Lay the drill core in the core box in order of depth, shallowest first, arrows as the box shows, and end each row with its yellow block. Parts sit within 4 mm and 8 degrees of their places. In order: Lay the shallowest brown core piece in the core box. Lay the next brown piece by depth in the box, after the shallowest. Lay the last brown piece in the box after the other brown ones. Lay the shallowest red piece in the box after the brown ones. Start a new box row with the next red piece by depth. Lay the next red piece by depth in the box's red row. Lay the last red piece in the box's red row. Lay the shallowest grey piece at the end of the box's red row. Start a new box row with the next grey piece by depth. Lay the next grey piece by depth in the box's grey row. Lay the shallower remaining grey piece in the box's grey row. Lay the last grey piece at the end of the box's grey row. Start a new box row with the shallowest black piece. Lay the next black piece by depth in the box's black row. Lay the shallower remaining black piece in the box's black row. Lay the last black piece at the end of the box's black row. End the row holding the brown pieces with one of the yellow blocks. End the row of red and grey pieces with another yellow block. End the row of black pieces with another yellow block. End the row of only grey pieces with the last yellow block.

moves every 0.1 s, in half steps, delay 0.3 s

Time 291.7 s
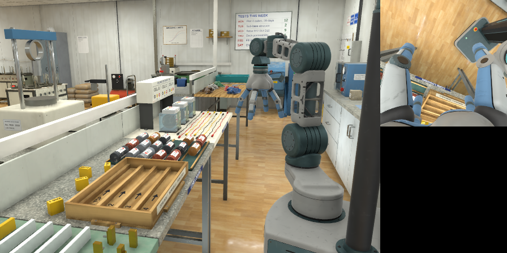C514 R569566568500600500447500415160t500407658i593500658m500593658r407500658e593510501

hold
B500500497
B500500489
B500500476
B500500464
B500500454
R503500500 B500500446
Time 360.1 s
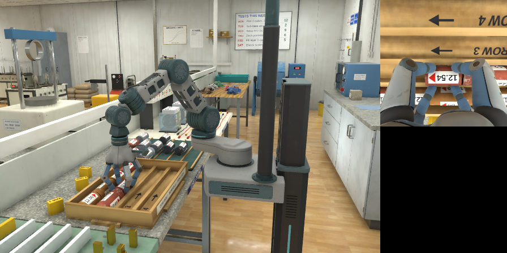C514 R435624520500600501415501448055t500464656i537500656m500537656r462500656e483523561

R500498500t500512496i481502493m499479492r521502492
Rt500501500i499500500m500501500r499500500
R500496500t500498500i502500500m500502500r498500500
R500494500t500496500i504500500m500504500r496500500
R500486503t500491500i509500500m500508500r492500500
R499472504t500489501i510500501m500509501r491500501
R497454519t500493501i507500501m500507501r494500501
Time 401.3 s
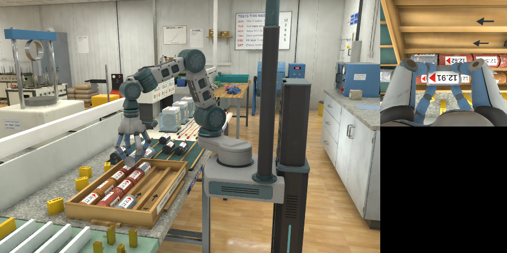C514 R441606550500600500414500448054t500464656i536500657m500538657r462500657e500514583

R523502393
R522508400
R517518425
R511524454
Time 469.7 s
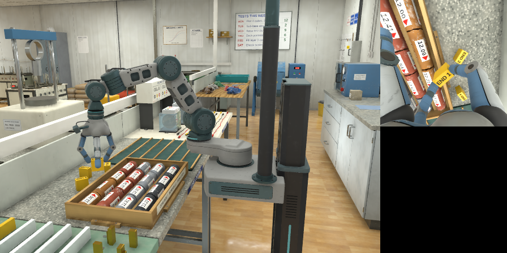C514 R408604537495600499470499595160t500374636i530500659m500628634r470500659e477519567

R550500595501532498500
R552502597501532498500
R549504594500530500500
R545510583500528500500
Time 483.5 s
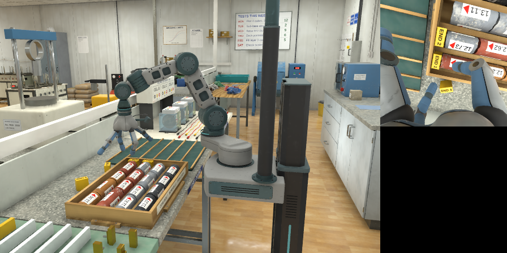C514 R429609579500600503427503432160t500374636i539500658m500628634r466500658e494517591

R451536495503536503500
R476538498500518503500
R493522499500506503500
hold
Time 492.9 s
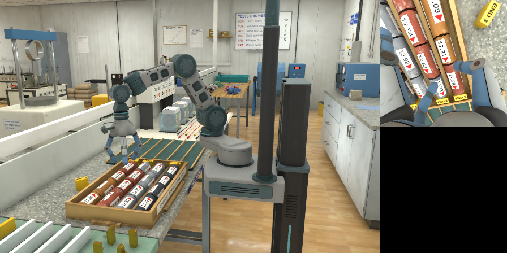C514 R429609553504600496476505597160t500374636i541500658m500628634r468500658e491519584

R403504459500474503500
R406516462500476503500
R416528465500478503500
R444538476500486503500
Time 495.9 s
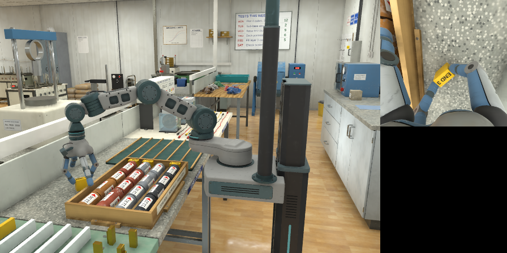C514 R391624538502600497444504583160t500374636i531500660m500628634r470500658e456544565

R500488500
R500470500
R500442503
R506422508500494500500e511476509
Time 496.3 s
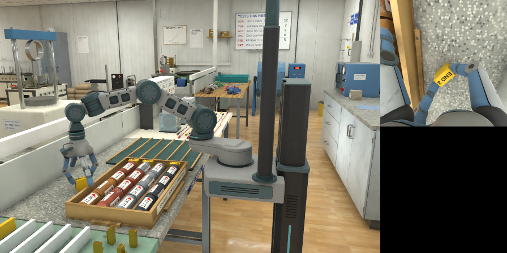C514 R391624538502600497444504583160t500374636i533500660m500628634r473500658e456544565

R534422521502470501500e536468526
R564436536502444501500
R588458548502424501500
R596482551502414501500
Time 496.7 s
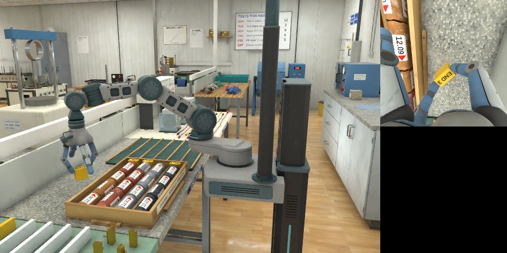C514 R391613539501600497443504582160t500374636i533500660m500628634r473500658e457540566

R601496552503410500500
R602500553503410500500
R602500553501410498500
R602500553503412497500
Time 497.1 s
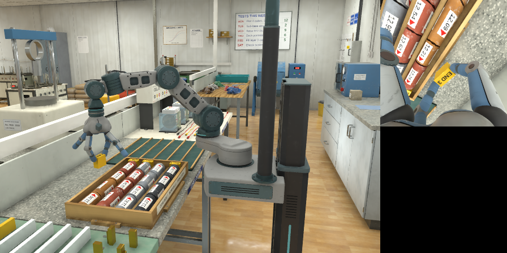C514 R411604549500600499406501535160t500374636i533500660m500628634r473500658e474530576

R602500553503412497500
R602500553503410497500
R602500553503410497500
R601502552503412497500
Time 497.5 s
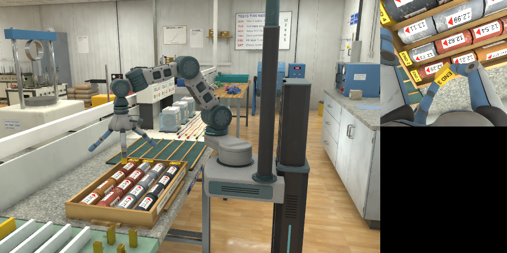C514 R433604560500600501405501470160t500374636i533500660m500628634r473500658e494521586

R593506548503418497500
R583512545503426497500
R561520531503446497500
R538524520501468496500
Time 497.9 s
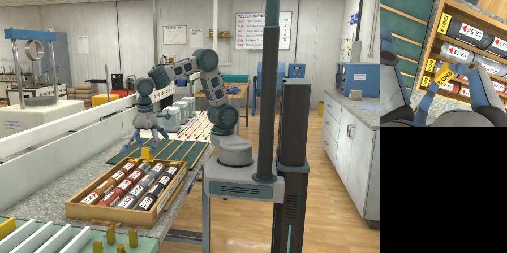C514 R452604570500600502437502422160t500374636i533500660m500628634r473500658e515514594

R516518509500484497500
R505506504
hold
R500500500501502498500
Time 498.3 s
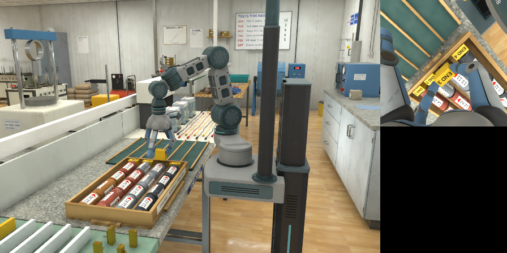C514 R466608577500600503475503403160t500374636i533500660m500628634r473500658e526512598

Re502506494
hold
hold
hold
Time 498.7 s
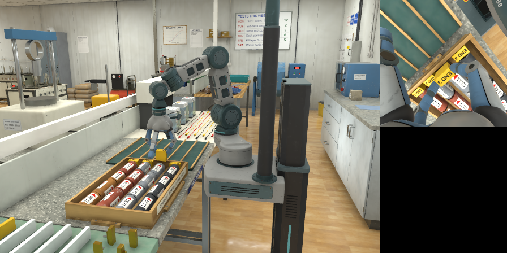C514 R466609577501600503477504403160t500374636i533500660m500628634r473500658e526512598

hold
hold
R497506500500500497500
R494514500501502496500
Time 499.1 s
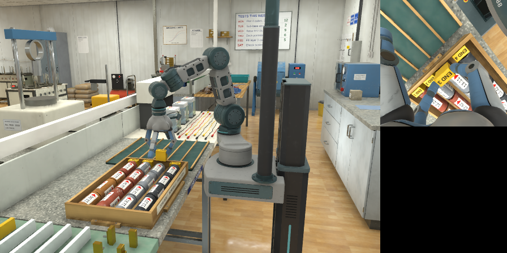C514 R466609577501600504477504403160t500374636i533500660m500628634r473500658e527512597

R497522500
R500528500
R500538500
R500542500
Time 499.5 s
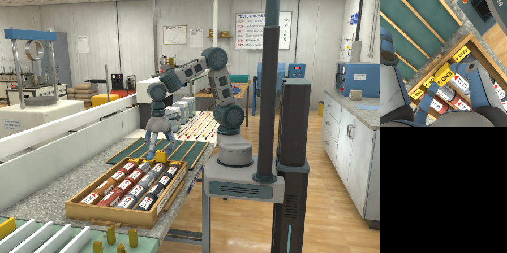C514 R466610577503600504476504403160t500374636i533500660m500628634r473500658e525513597

R500536500
R500526500
R500514500
R500504500
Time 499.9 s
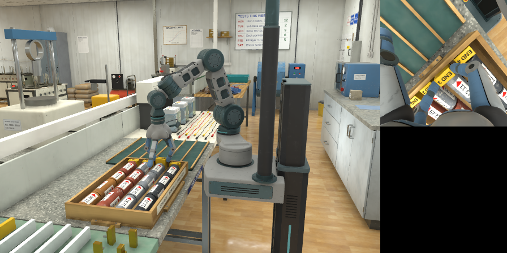C514 R466619577503600504476505403160t500374636i533500660m500628634r473500658e521514595

hold
hold
Ri503500500r495500500
Ri505500500r492500500
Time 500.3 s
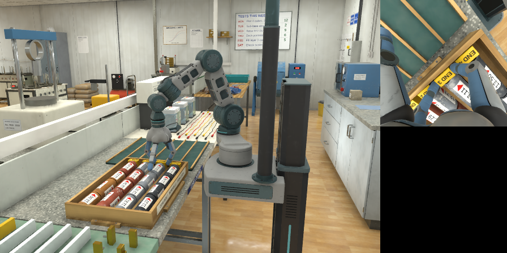C514 R466622577503600504476505403160t500374636i533500660m500628634r473500658e519515595

Ri506500500r492500499
Ri506500500r494500500
Ri506500501
Rr496500502
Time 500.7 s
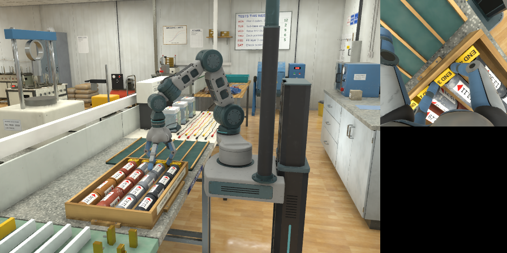C514 R466621577503600504476504403160t500374636i535500660m500628634r470500657e519515595

Ri505500503r498500503
Ri503500502r501500502
Ri502500502r502500502
hold
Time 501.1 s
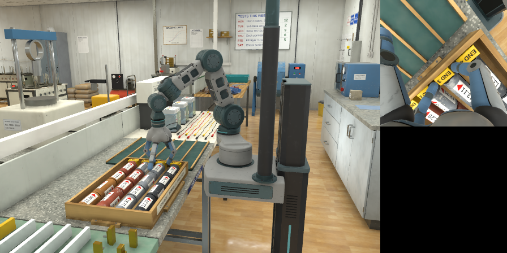C514 R466621577503600504476504403160t500374636i536500659m500628634r468500656e519515595

Ri502500501
Rr499500500
R500498500i502500500r499500499
R500484500i503500499
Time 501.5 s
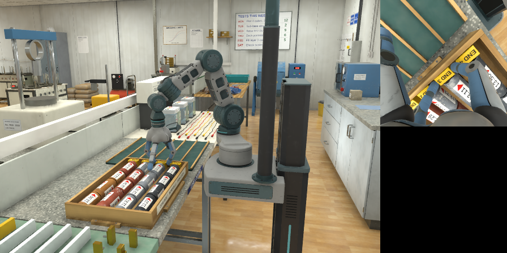C514 R466621577503600504476504403160t500374636i535500661m500628634r470500659e519515595

R500468500i503500498
R500462500i501500498
R500464500r499500500
R500478500i499500499r498500500
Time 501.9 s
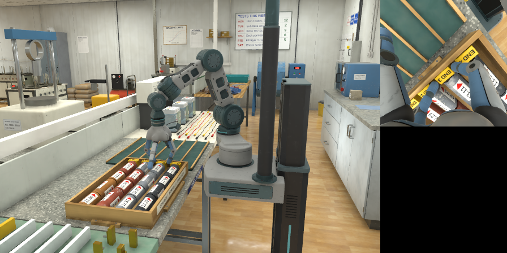C514 R466620578503600504476505403160t500374636i536500661m500628634r469500658e520514595

hold
R500500500i500500499
hold
R500496500t500516512i530500501m500476517r472500502
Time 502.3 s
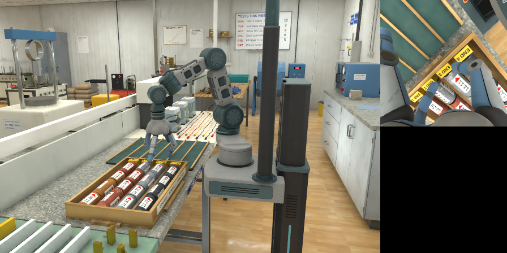C514 R466613578503600504476504403160t500374636i537500659m500628634r469500658e523513596

R500476500t500534522i554500500m500463524r441500500
R501454498t500530519i552500499m500468521r443500499
R513428498497500500500m500482510
R528412495
R552414489496500502500
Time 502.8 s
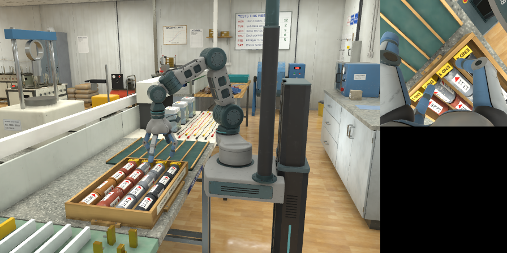C514 R466612578503600504476505403160t500382642i549500660m500619642r456500660e524513597

R568430485496500502500
R569452487496500502500
R553470490
R529488493
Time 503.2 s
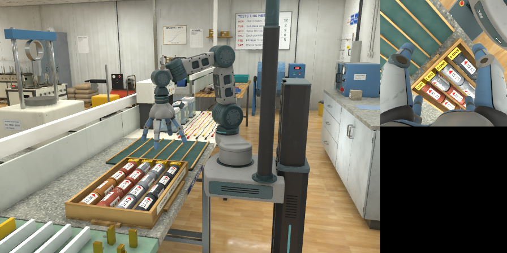C514 R471594576501600502476502403160t500406657i592500658m500594657r407500658e535510601

hold
R501500498
hold
R500500500
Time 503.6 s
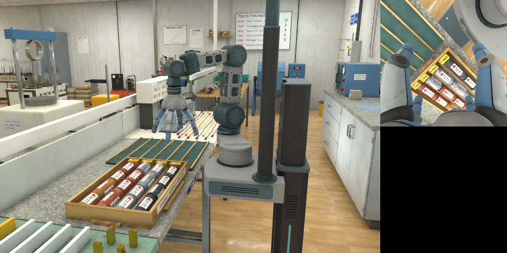C514 R483587574500600500476500403160t500407657i593500658m500594657r407500658e546510605

hold
hold
hold
hold
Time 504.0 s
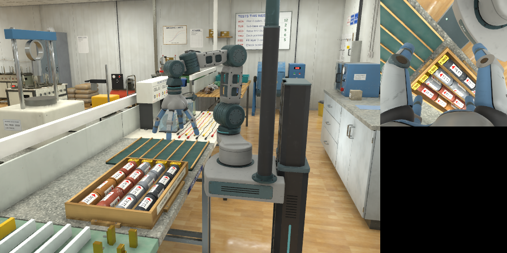C514 R483587573501600500476500403160t500407657i593500658m500594657r407500658e546510605

hold
hold
hold
hold
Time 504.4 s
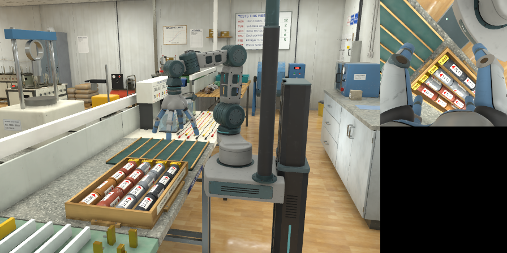C514 R483587574501600500476500403160t500407657i593500658m500594657r407500658e546510605

done
